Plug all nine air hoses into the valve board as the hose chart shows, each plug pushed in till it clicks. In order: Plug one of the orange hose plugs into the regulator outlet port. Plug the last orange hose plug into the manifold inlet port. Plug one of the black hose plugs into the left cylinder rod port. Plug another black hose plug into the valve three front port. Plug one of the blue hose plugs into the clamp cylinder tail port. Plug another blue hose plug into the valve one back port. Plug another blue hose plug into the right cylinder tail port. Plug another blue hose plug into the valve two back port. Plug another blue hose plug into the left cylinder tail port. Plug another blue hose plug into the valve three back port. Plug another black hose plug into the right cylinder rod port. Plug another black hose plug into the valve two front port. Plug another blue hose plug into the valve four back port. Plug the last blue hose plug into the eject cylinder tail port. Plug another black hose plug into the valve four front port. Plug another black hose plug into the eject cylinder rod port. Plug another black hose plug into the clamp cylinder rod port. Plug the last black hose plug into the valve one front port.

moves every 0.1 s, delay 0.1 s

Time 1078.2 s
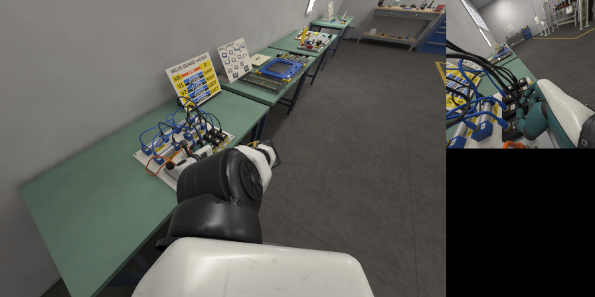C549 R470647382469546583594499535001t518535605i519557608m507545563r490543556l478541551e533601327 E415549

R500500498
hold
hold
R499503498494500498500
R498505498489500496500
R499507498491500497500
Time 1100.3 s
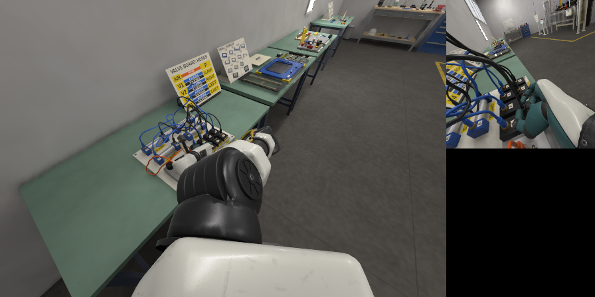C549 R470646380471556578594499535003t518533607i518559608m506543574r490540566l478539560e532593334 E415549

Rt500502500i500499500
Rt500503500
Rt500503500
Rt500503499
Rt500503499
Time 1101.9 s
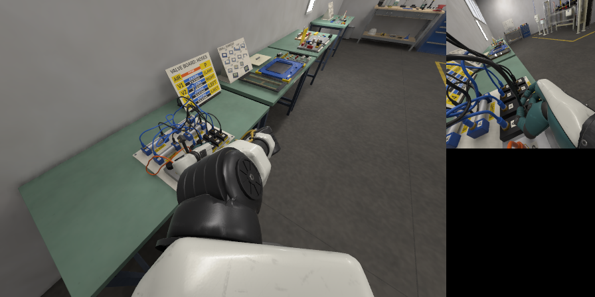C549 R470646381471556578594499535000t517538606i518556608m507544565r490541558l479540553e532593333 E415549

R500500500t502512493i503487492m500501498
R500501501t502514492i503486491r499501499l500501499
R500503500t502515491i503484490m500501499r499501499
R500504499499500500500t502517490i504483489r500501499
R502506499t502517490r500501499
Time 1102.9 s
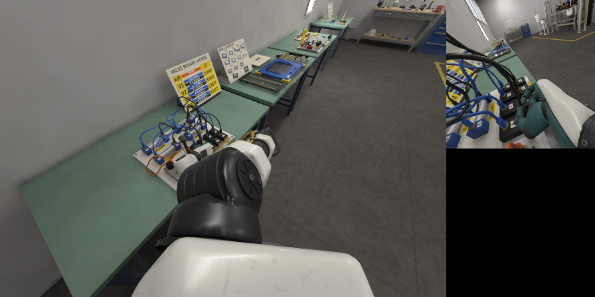C548 R470647382471555578594499535000t518539604i519555606m507545563r490543556l478542551e532594334 E415549

R503512497
R504512498
R505513498
R505513499
R506514500
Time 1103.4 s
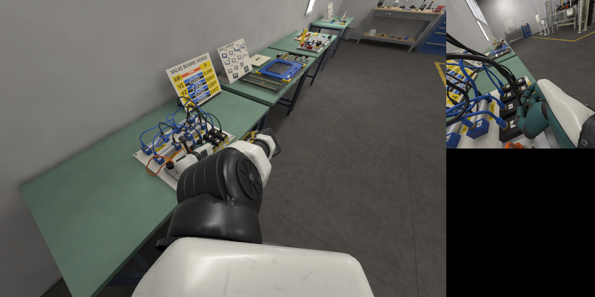C548 R471647382470555578593499536000t519538604i519555606m507545563r490543556l478542551e533594334 E415549

R505515500
R504515500
R504515499
R504516498
R504514498
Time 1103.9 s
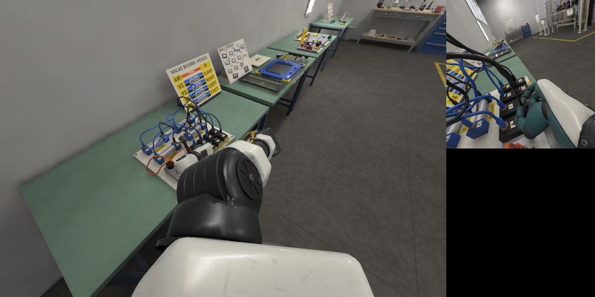C548 R471647383470555578593499536000t519538604i519554606m507545563r490543556l478542551e532594334 E415549

R504512498
hold
hold
R502506499t501516493i503485492
R500500499t500508497i501494496m500499504r500499503l500499501
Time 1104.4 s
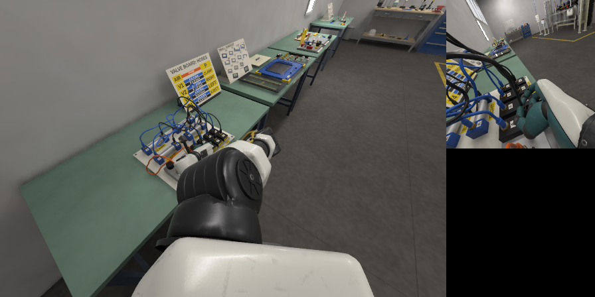C548 R471647382471555578593499536000t519538604i519554606m507545563r490543556l478542551e532594334 E415549

R499500500t499496502i499505501m500499509r500499504l501498505
R500500499t499490502i498511501m500500507r500498508l501498508
R501499497t499488503i498511502m500500504r500499504
R502497495i498511502m500500502r500500502
R502492492t500497500i500503500m500500504r500500502
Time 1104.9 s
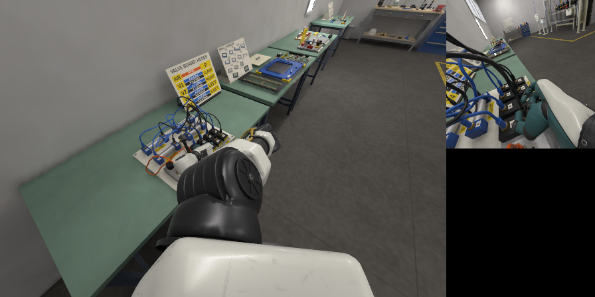C549 R471647381471556577594500535011t517528607i517566608m507544571r490541563l479539558e532591335 E415549

R503490488501500500500t500500499l500500501
R504495484506500502500i500498500r500500502
R505502480511500504500t500501500r500500502
R506505477512500504500
R506505478512500504500
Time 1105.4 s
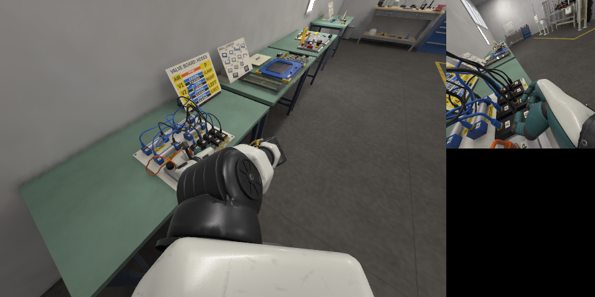C549 R474645374469547582594500535013t518528606i517567608m507544575r490541566l479539560e537598327 E415549

R503504484509500503500
R500503493
hold
R499499500
hold
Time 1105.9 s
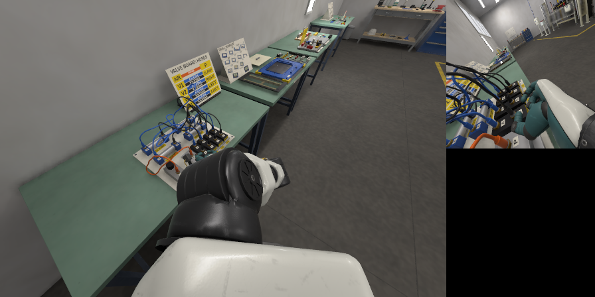C549 R475647369468538587594500535012t518528606i517566608m507544575r490541566l479539560e540608313 E415549

R497496504498500499500t500501499i501498499m500500499r500500499
R494493513492500497500t500504498i501495498m500500497r500500498l500500498
R491490519488500496500t500500501i500499500m499500500r500499500l500499500
R489490521488500496500t500499501r500500501
R491493518490500496500r500500501
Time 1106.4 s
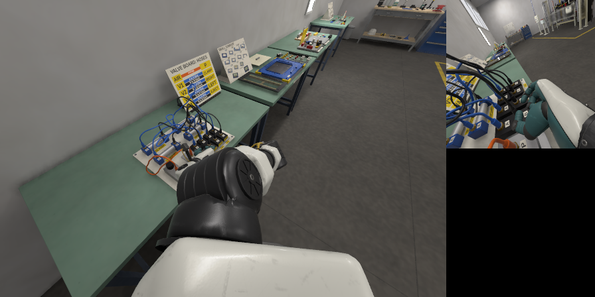C549 R473644375469549581594500535009t518530606i518564607m506544573r490540565l478539559e537600325 E415549

R493500513494500497500i500501500
R495506508
R496505505
R497502503
hold
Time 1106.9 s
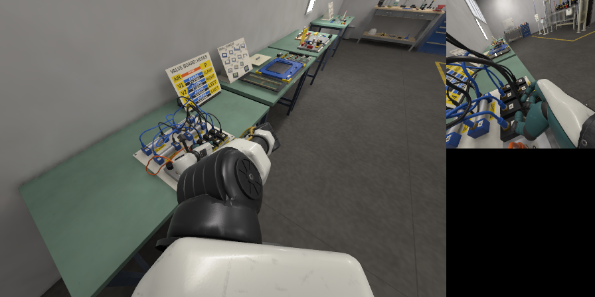C549 R470646381471556578594500535011t518528606i518565607m506544574r490540566l478538560e532591335 E415549

R499500500
hold
hold
Rt500505500i500495500
hold
Ri500495500
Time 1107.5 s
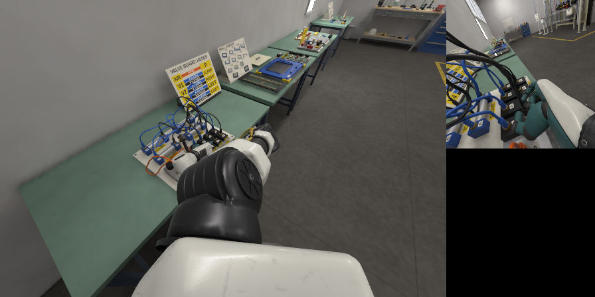C549 R470646381471556578594500535010t518529606i518564608m506544574r490540566l478538560e532591335 E415549

Rt500502500i501495500
Ri501495500
Rt500502500i501495500
Rt500503500i500495500
Rt500503500i500495500
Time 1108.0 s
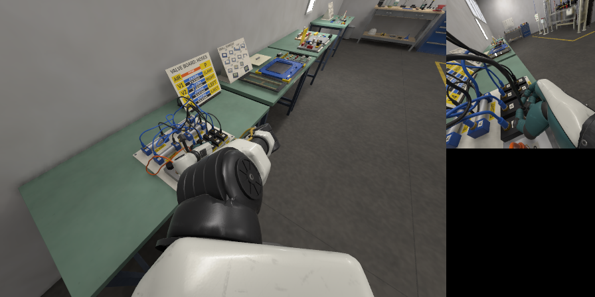C549 R470646381471556578594500535001t518534607i519557608m506544574r490540566l478538560e532591335 E415549

Rt500503500i500500499
Rt500499499i500498499
Rt500505496i501493496m501500498r500500498l501501499
Rt501510494i502488493m501500497r500500497l501501497
Rt502513493i503486492m500500497r500500497
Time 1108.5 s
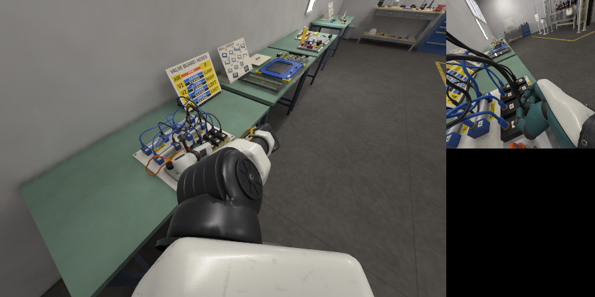C549 R470646381471556578594500535000t518537606i519554608m506544574r490540566l479539559e532591335 E415549

Rt502513493m500500497r500500497l501500497
Rt502513493i502487492m500500497r500500497
Rt502514492i503487491m500500497r500500497l500500498
Rt503516491i504485489m500500497r500500497l500500498
Rm500500497l500500498
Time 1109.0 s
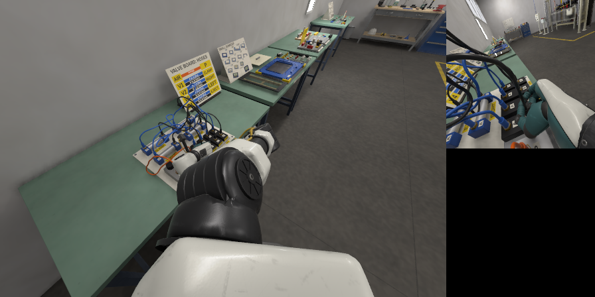C549 R470646381471556578593500535000t517540605i520549607m507544568r490540561l479539555e532591335 E415549

Rt503517490i504484488m500500497r500501497l500501498
R500501498m500500497l500501498
R501503498m500501498
R502504499t503517489m500501498r499501499l500501499
R502505499
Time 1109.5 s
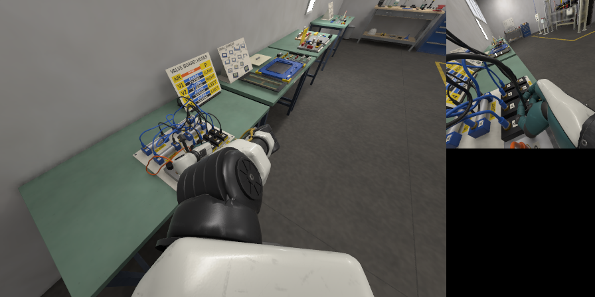C549 R470647382470556578593500536000t517541605i519549607m507544564r490541557l479540552e532592334 E415549

R502507499r500501499l500501499
R503508500r500502499
R503509500
R503510500
hold
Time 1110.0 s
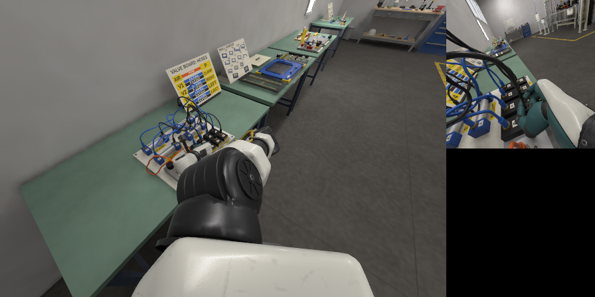C549 R470647383470555578593500536000t517540605i520549607m507545563r490543556l478542551e532593335 E415549

hold
hold
hold
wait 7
R502503500499501500500t503517490i504485488
R501499499t502508495i502494494m500499503r500498502l501499502
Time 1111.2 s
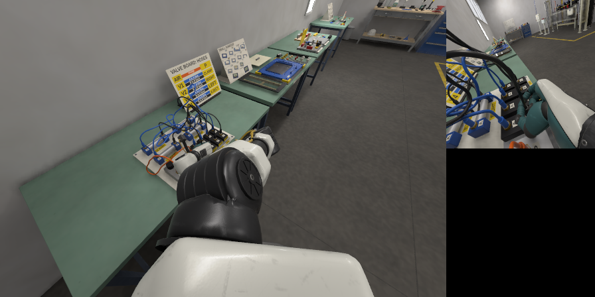C548 R470647383470555578593500536000t517540605i520549607m507545563r490543556l478542551e532593335 E415549

R500497498t500495500i499509499m500499507r500499503l501498506
R500497496t500487501i498517500m500498508r500499506l501497506
R501498495i498517501m500500508r500499505l500499506
hold
Ri499503501r500500502l500500502
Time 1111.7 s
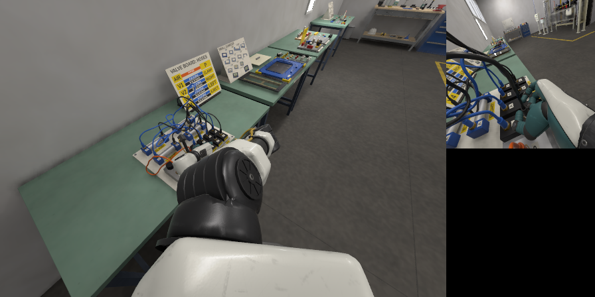C549 R470647381471556577594500535011t517529606i518566607m507543573r490541562l479539558e532592334 E415549

Rr500500502
Ri500499500r500500502
R499499499r500500502
Rr500499502
R500502498t501505498i501495498m500500499r500499500l500500499
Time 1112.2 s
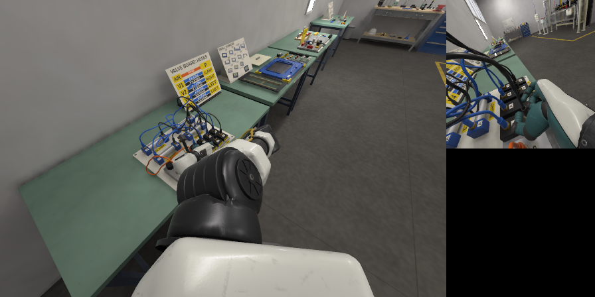C549 R470647381471556578594500535013t517527606i517567608m507544574r490541565l479539559e532592334 E415549

R500505498t500501500i500499500m499500500r500500501l501500500
R499505499t500507498i501494498m500500499r500500499l501500499
R499504499t500499501i500500501m500500501r500500501l500500501
R499502499t501504499i501494498m500500499r500500499l500500499
Rt500497501i500502501m500500501r500500501l500500501
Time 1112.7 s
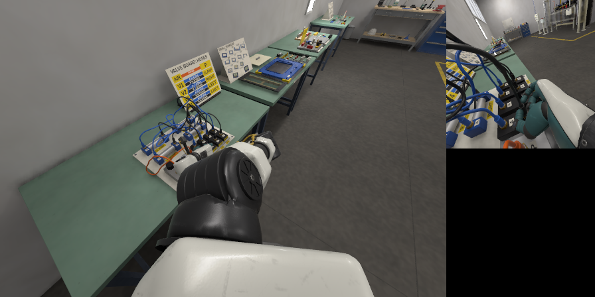C549 R471649381471556578594500535007t518532605i518563607m506544573r490540566l479539559e533596331 E415549

hold
hold
hold
Rt500504500i500495500
Ri500495500
Rt500504500i500495500
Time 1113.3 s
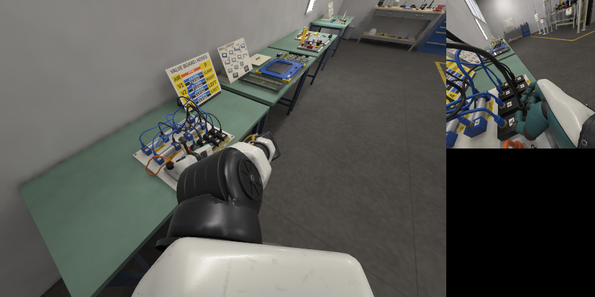C549 R471649381471556578594500535008t518530606i518563608m506544574r490540567l479539560e533596331 E415549

Ri501495500
Rt500501499i501496498r500500499
Rt501511493i502488492m500500497r500500497l500501498
Rt503520487i504481486l501500497
Rt503522486i505480485m500500497r500500497l501500497
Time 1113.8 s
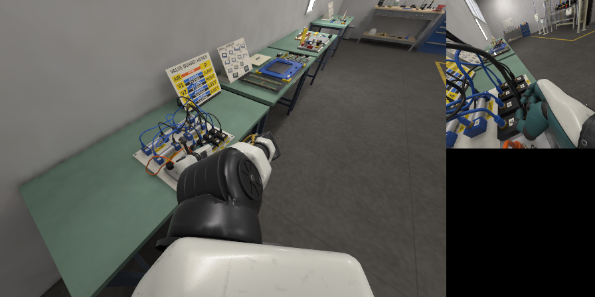C549 R471649381471556578594500535002t518534605i518558607m507544573r490540565l479539559e533596331 E415549

Rt503523487i505478485m500500497r500500497l501501497
Rt503522487m500500497r500500497l501500497
Rm500500497r500500497l500500498
Ri505477483m500500497r500500497l500500498
hold
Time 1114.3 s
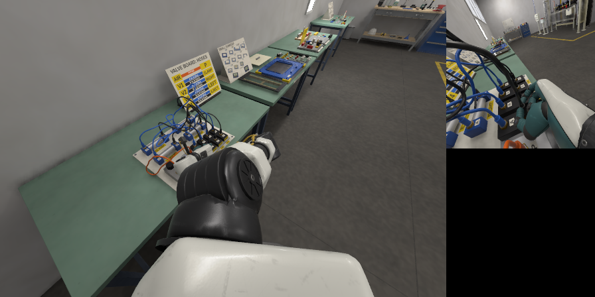C549 R471649381471556578594500535000t518536605i519558608m507544568r490540560l479539554e533596331 E415549

Rm500500497r500501498l500501498
hold
R499499499
R499500499m500501498r499501499l500501499
R499502500
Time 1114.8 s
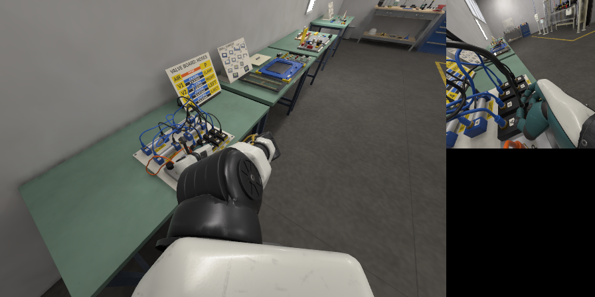C549 R471649381471556578594500535000t518536605i519557608m507544564r491541558l479541552e533596331 E415549

R499504500
R500505500r500501499
R500506501
R500506501
hold
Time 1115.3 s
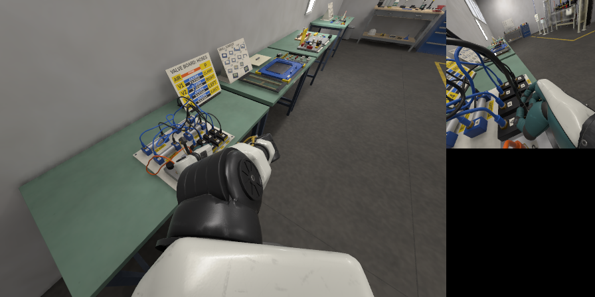C549 R470650382471555578594500535000t518537604i519557607m507545563r490542556l478541551e532598331 E415549

hold
hold
R499504500t503520489r500501499
R498504500
R498505500
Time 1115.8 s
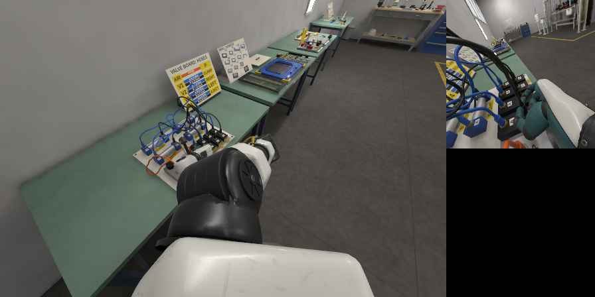C549 R470650382471556578594500535000t519537604i519557607m507545563r490543556l478541551e532598331 E415549

hold
hold
hold
R498505499
hold
R497506500t502521488i505478485
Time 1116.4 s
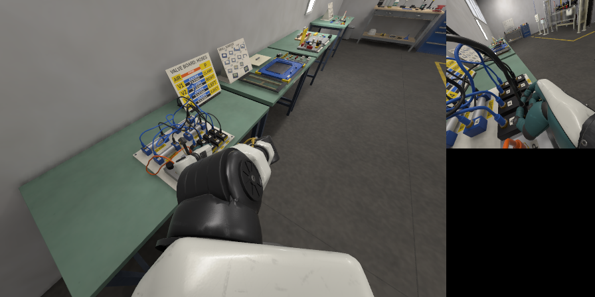C549 R470651382471556578594499535000t519537603i519557607m507545563r490543556l478541551e532599330 E415549

R497507500
R498507499
R501504496t501518489i505481485
Rt501519487i504481486
Rt501520487
